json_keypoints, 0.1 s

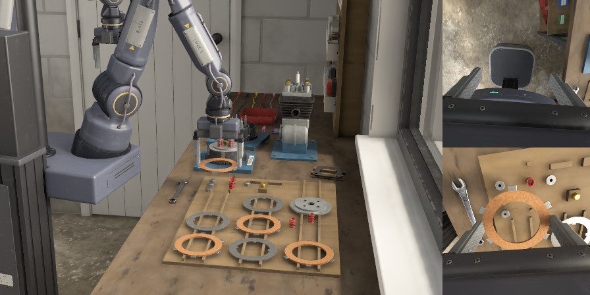R 135 -467 96, -1 0 -100, 15 -99 0, 106. L 377 -20 292, 0 0 -100, 0 -100 0, 110. Base. Camera -1390 -1011 668, 90 31 -31, 33 -94 0
{"right": {"points": [135.6, -466.6, 215.8, 125.6, -404.8, 95.6, 144.2, -529.4, 96.0]}, "left": {"points": [377.1, -20.5, 411.5, 376.9, -85.2, 291.4, 376.9, 44.8, 291.6]}, "base": [0.0, 0.0, 0.000]}

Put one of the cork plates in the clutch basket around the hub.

{"right": {"points": [186.7, -452.0, 225.4, 179.4, -394.4, 105.4, 193.6, -509.7, 105.4]}, "left": {"points": [377.0, -20.0, 411.6, 376.9, -85.0, 291.5, 376.9, 45.0, 291.6]}, "base": [-0.1, -0.1, 0.000]}
